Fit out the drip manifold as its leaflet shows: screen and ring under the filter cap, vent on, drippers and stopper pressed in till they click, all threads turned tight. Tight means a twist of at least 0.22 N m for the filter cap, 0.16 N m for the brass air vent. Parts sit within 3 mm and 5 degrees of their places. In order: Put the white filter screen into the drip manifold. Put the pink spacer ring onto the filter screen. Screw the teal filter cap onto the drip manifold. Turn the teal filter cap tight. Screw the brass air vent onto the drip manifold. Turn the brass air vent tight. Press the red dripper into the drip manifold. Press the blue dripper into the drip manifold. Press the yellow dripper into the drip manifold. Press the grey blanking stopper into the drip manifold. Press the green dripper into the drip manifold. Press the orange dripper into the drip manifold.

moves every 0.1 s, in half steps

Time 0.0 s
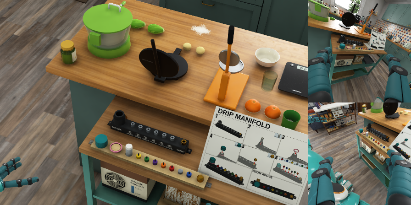C544 R540805435451550572583502555126t500425646i512574647m488574647e609834417 L399825490578515561562467429126t500575645i512426647m488426647e349885426

hold
B502502499
B509505495
B517511489
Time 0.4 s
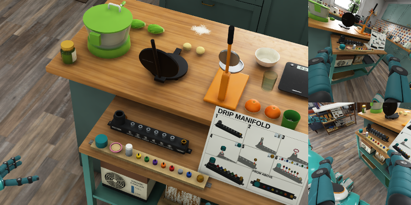C544 R540805435452550572584502554126t500425646i512574647m488574647e608834418 L399825491579515560561467428126t500575645i512426647m488426647e349885428

B526516484
B534521479
B540525475
B546528472
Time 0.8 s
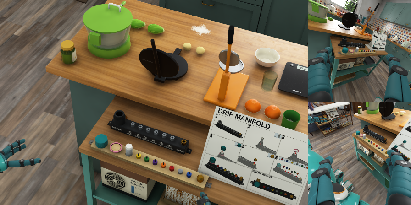C544 R534805448457550575588502548126t500425646i512574647m488574647e602834424 L398825514583515554556467424126t500575645i512426647m488426647e344885450

B550530469
B553532467
B556534466
B556534465
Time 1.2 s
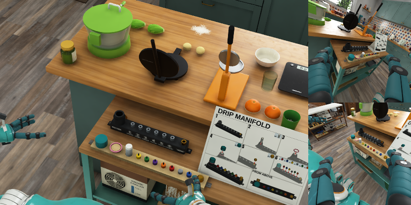C544 R528805466465550579592502539126t500425646i512574647m488574647e593834435 L399825545588515545548467419126t500575645i512426647m488426647e339885487

B555533466
B553532468
B549530470
B544527472
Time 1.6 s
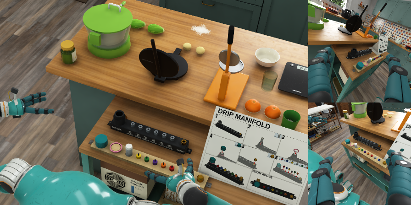C544 R524805484473550582595502530126t500425646i512574647m488574647e586834446 L403825576592515537539467414126t500575645i512426647m488426647e338885524

B538523476
B531519481
B523514485
B515509490
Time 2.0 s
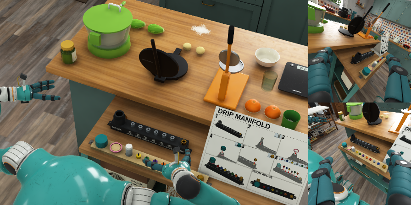C544 R522805494478550583597502524126t500425646i512574647m488574647e581834454 L407825592594515531535467412126t500575645i512426647m488426647e339885547

B507504496
hold
hold
hold
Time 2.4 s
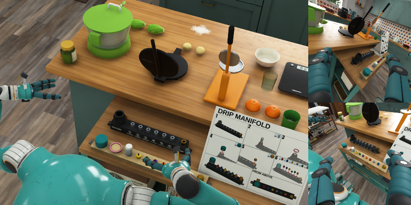C544 R522805494478550584597502524126t500425646i512574647m488574647e581834455 L407825593594515531534467412126t500575645i512426647m488426647e339885549

hold
hold
Re501498508
Re503494521
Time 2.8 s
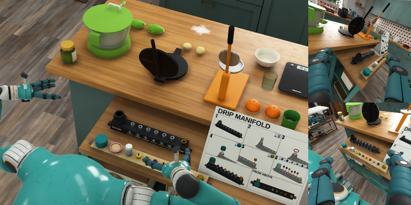C544 R522805494478550584597502524126t500425646i512574647m488574647e581834455 L407825593594515531534467412126t500575645i512426647m488426647e339885549

Re504492529
Re503492527
Re503492525
R500500500t500503500i500497500m500497500e503492525
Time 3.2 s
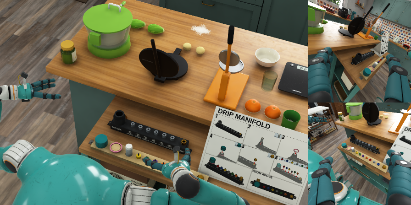C544 R522805494478550584597502524126t500425646i512574647m488574647e582832461 L407825593594515531534467412126t500575645i512426647m488426647e339885549

R494504516496494500500t500512500i500489500m500489500e502498523
R486508537493488499500i500488500m500488500e502510514
R479512560488480499500t500510499i500489499m500489499
R471516577484472498500t500507499i500490499m500490499
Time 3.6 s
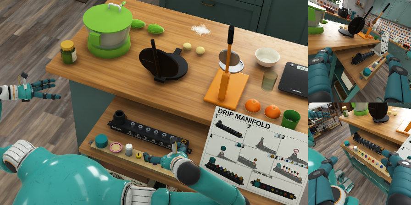C544 R518808504469557576593504535105t500438646i512560647m488560647e582833465 L407825593594515531534467412126t500575645i512426647m488426647e339885549

R467518587482470499500t500506500i500489500m500489500
R466518590482470499500t500506500i500488500m500488500e501490517
R467518587484470498500t500506500i500487500m500487500e500476520
R467518583486470498500t500507500i500488500m500488500e500460509
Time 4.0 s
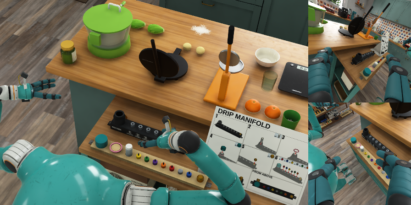C544 R510812523454567558583509555084t500445645i512546646m488546646e582830468 L407825593594515531534467412126t500575645i512426647m488426647e339885549

R470522575487472499500t500508500i500488500m500488500e496452502 Le499500498
R475524566487476501500t500509500i500488500m500488500e496466526 Le497500499
R475528562487476499500t500509500i500488500m500488500e496488570 Le496500502
R471534561487476491500t500509500i500488500m500488500e492498598 Le498502501
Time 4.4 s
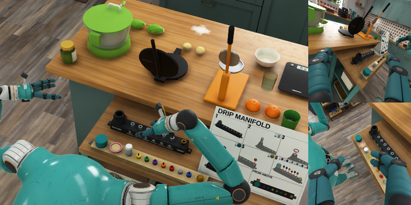C544 R504818537445574540570515569060t500455646i512532647m488532647e581823475 L407825593594515531535467412126t500575645i512426647m488426647e339885549

R468542556488478483500t500509500i500495500m500495500
R468546545489482476500t500512500i500495500m500495500
R471548537489484472500t500512500i500496500m500496500e472484589
R474552534490484469500t500512500e468482580
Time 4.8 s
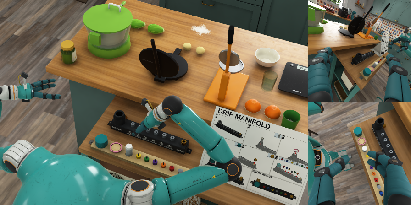C544 R497829547456586525562509578041t500468646i512526647m488526647e576821497 L407825593594515531534467412126t500575645i512426647m488426647e339885549

R472556530490484469500t500506499i500493499m500493499
R472560526491484471500t500502500i500499500m500499500
R472562526491484471500t500502500
R472562526490484469500
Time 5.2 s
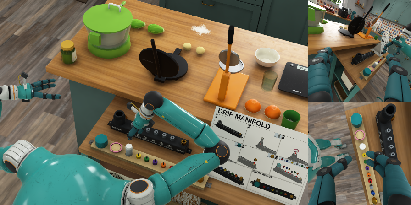C544 R492841552472595515554503584034t500472645i512523646m488523646e568821515 L407825593594515531534467412126t500575645i512426647m488426647e339885549

R471560524489484470500e449498567
R469562525489484472500i500501500m500501500e450482555
R473558523491484471500e456470544
R480546518493486475500e459470536
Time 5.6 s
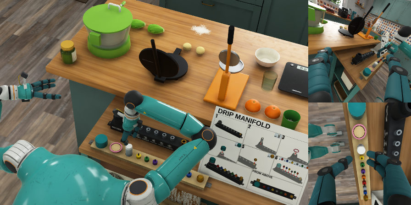C544 R485856558495600504541498591033t500474645i512525647m488525647e557818527 L407825593594515531534467412126t500575645i512426647m488426647e339885549

R486538513494490483500
R493540508
R495534504499498498500
R498518501
